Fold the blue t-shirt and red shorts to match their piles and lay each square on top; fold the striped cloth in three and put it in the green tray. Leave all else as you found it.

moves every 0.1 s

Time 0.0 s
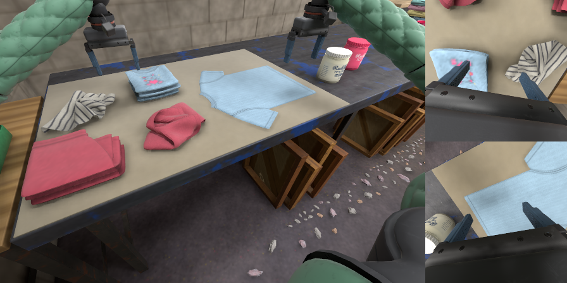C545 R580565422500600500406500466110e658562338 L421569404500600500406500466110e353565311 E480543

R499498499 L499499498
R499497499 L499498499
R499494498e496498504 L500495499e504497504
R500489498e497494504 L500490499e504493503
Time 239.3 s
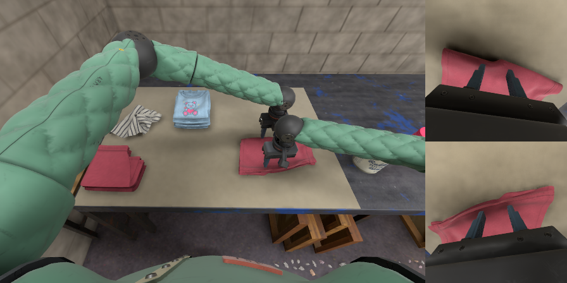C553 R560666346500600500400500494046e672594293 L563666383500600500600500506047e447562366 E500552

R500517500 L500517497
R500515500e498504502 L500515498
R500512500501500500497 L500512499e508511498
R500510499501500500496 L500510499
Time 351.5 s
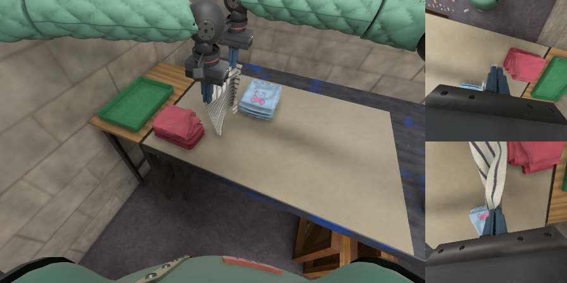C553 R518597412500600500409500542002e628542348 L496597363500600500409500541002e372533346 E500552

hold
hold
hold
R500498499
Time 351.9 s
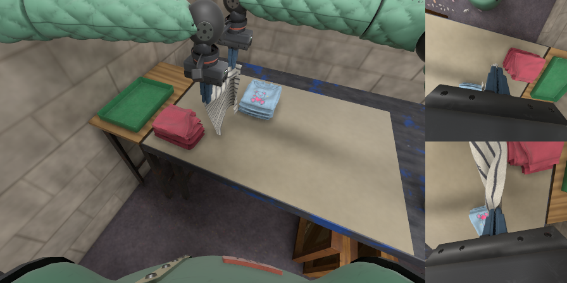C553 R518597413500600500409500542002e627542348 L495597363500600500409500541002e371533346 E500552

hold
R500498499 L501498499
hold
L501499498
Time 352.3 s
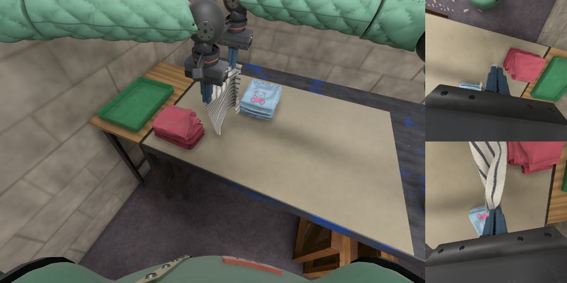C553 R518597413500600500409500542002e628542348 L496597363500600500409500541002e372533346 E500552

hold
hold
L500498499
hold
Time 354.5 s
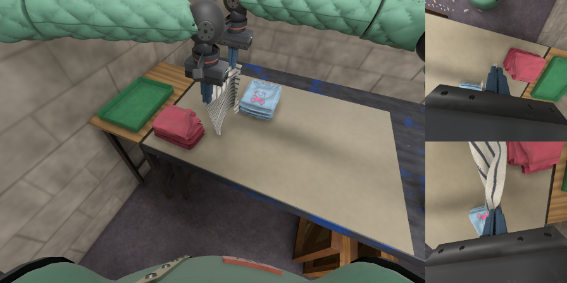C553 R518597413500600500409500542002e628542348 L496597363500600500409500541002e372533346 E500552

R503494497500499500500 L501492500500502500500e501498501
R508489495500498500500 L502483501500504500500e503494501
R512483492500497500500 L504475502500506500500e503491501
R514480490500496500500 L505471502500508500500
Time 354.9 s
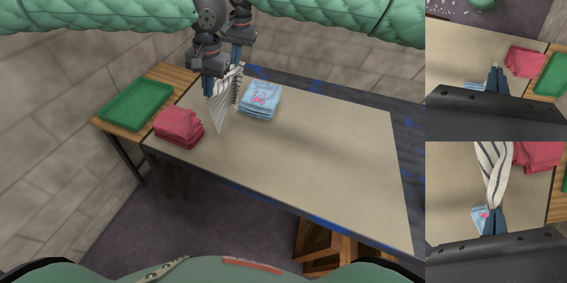C553 R522593411500600500408500538002e630540346 L497590364500600500412500547002e372530346 E500552

R516477490500495500500 L505466503500509500500
R518477490500495500500 L505464503500510500500
R518475489500495500500 L505461505500510500500
R518475488500495500500 L505462505500510500500e509487502
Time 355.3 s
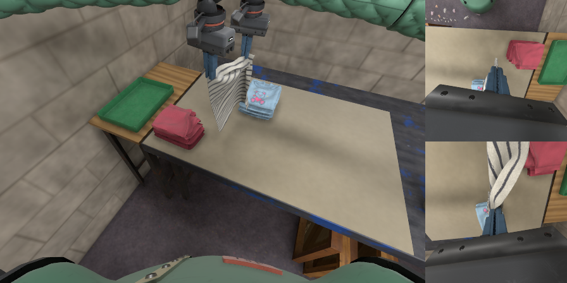C553 R529583407500600501405499532002e637537342 L499576366500600500419500559002e374524346 E500552

R516476489499495500500 L505465503500510500500e507486501
R515479490499495500500 L504468503501509500500
R512482492500496499500 L503474502500507500500
R509486494500497499528 L501480502500506500500
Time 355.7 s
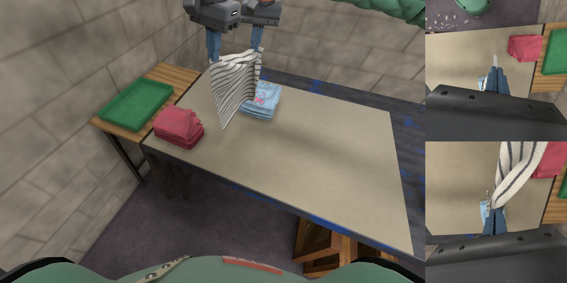C553 R535576404500600500403500526002e642534338 L501564368500600500427500568002e377518346 E500552

R504491496 L500488501
R500497498500500500500
hold
R499499498 L499498498
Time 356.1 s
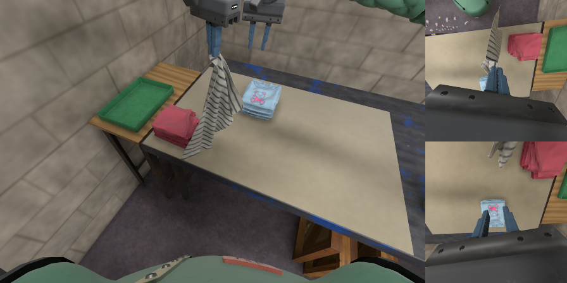C553 R536575403500600500403500525030e643534337 L501562368500600500428500570002e377517346 E500552

R502498496502498500500 L500497499500502500500
R506498495504496500500 L501497500500505500500
R510498494505494500500e509501493 L502497501500506500500
R512499493505494500500 L502497501500507500500
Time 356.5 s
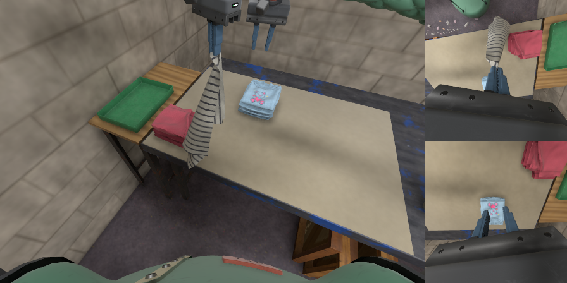C553 R539575402500600505402499519030e646534334 L502562369500600500433500574002e378517347 E500552

R512499492506493500500 L502496502500507500500
R513499492507492500500 L502496503501508500500
R513499492508491500500 L502496503501509500500
R514500492508491500500 L502496502500510500500
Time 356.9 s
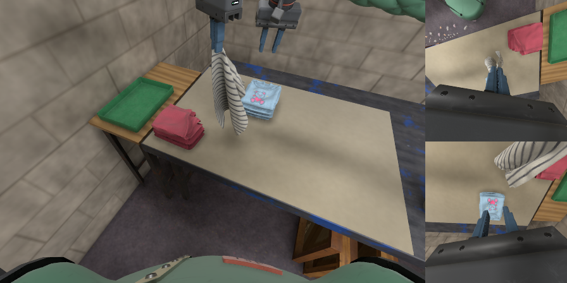C553 R545575399498599516400497507030e653534328 L503561371500600500442499582002e379517348 E500552

R516500491508490500500 L502495502500510500500
R517500491509489500500 L503495503500511500500
R516501491510489500500 L503495503500512500500
R516501491510488500500 L503496503500512500500e506503504
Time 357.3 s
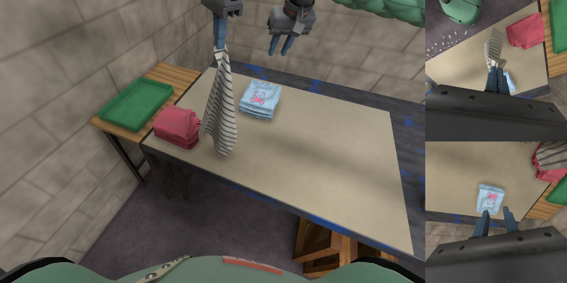C553 R552576396495596528400497491030e662537319 L504559372500600500456500590002e381518349 E500552

R515501491510488500500 L503497503500512500500
R515501491511487500500 L502497503500513500500
R513502492511488502500 L502497503500513500500
R512503492511488504500e522512470 L502497503500512499500
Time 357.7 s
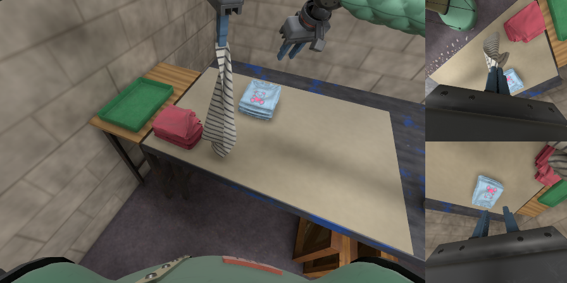C553 R558577393487590541404498473030e671541307 L506558374499600500473500596002e383519350 E500552

R512504491511488506500 L503497503500511499500
R512505490511487508500 L502497503500511500500
R511508489510487509500 L502498502501511500500
R510509487511487509500 L503498502501511500500
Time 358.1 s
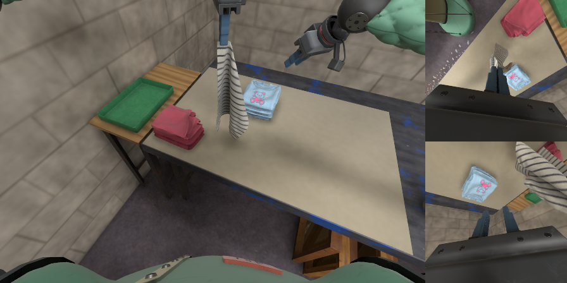C553 R563581390469581550411493456030e681547291 L507558376500600500488500599002e384521351 E500552

R508510486511488509500 L502497502500511500500
R507512486510488509500 L502497503500511500500
R506513486510488509500 L501498503500510500500
R505514485510488509500 L501499502500510500500
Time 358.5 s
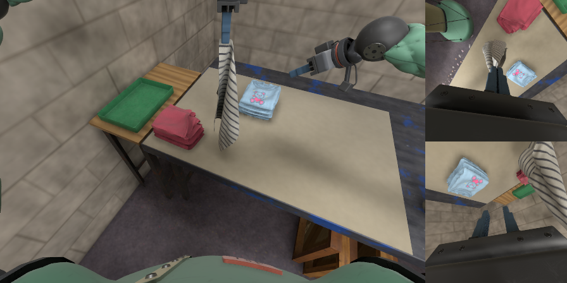C553 R566587384451568554421490440030e688552274 L508558378500600500503500600002e386522353 E500552

R504515484510488509500 L501499502500510500500
R503515484510488508500 L502498501500510500500
R502516484509489508500 L501498501500509500500
R501517484509489508500 L501498501500509500500
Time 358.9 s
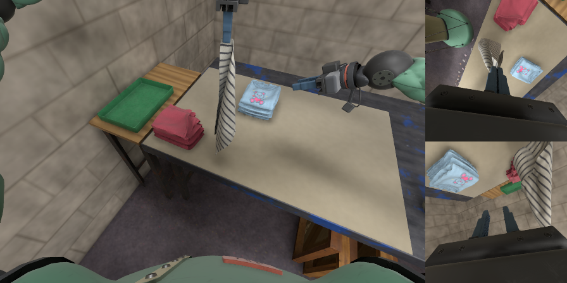C553 R568594378435554553433491427030e692555260 L509558379500600500517500599002e387523354 E500552

R500517484509489508500 L501498501500509500500e507502503
R500516485509490507500 L501498501500509500500
R499515486508491507500 L500497501500508499500
R498515486507491506500 L500498500500507499500
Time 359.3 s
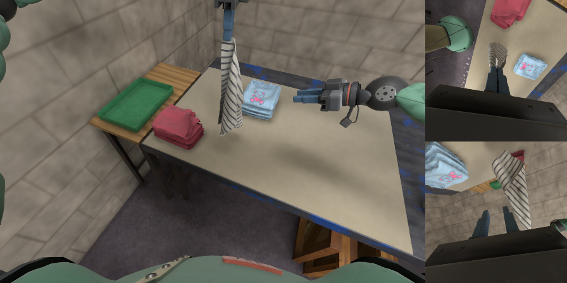C553 R569601373423541549445494417030e693556253 L510557380500600500529500596002e388523354 E500552

R497515487507492506500 L500499500500507500500
R496513489507493505500 L500499500501507500500
R497512489506493505500 L500498500501506500500
R496510490505494504500 L500498499500505500500
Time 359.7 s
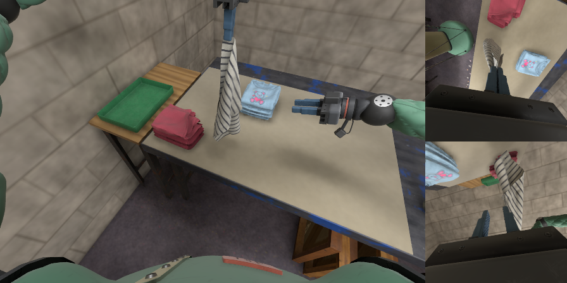C553 R568607368415531543454497411030e693559250 L511557381500600500537500593002e388524354 E500552

R496509491505494504500 L500498499500505500500
R497508492504495503500 L499499499500504500500
R498504495
R498500497 L498499499500501500500
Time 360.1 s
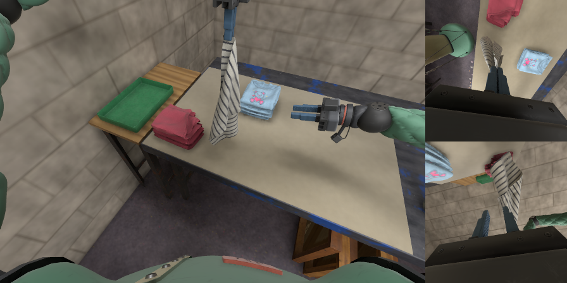C553 R567610366412526540458500409030e693561250 L511557381500600500541500591002e389524355 E500552

hold
hold
hold
hold
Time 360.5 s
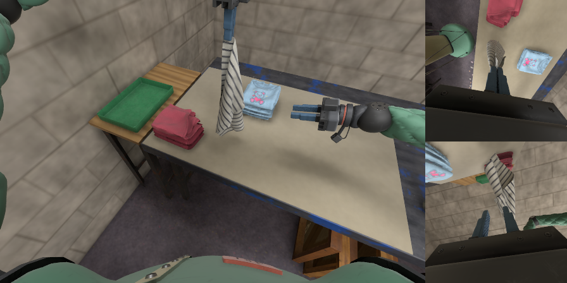C553 R567610366412526540458500409030e693561250 L511557381500600500541500591002e389524355 E500552

R499499499501500500500
R498499499 L498498498
hold
R498498498
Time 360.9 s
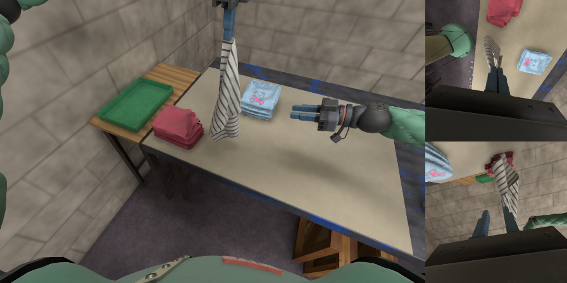C553 R567610366412526540458500409030e693561250 L510557381500600500541500591002e389524355 E500552

hold
hold
hold
hold
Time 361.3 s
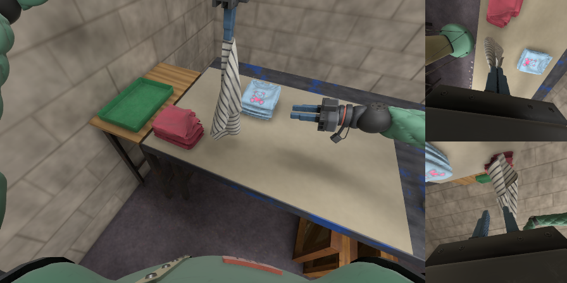C553 R567610366412526540458500409030e693561250 L510557381500600500541500591002e389524355 E500552

hold
hold
hold
hold
